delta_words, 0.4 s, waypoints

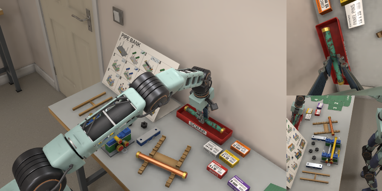R 276 916 981, 21 95 21, -69 30 -66, 21. Base. Camera 974, 0 63 78, 100 0 0

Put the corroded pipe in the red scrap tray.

R left 1 down 24 tipaway 0 close 21 B499500500
